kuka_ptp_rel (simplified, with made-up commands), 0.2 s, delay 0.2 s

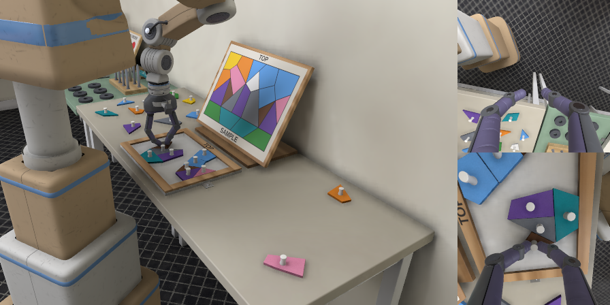R joints 72 3 -115 85 -63 -16 33, 303 -95 30, 0 -2 -100, -77 64 -1, 7, tips 0 -11 146, 0 12 146. L joints 104 70 -124 124 -70 -7 36, 270 411 171, 0 0 -100, 26 97 0, 25, tips 0 21 146, 0 -21 146. Torso joints 640. Base. Camera -551 -731 528, 80 39 -45, 45 -89 2

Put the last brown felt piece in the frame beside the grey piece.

R: GRIP(11.6)
R: SET_thumb({thumb_x 0.0, thumb_y -5.3, thumb_z 0.8})
R: SET_index({index_x 0.0, index_y 4.7, index_z 0.6})
